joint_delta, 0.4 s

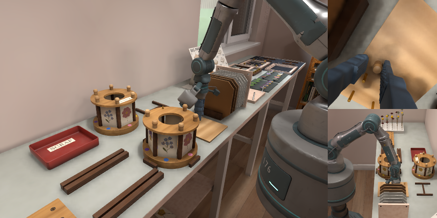R joints 56 45 113 0 21 -32, 305 -409 25, 0 0 -100, 41 91 0, 29. Torso joints 225. Base. Camera 530 488 496, -6 -90 -43, -100 6 2

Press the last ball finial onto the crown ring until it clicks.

R500501499499501500471 B500500500
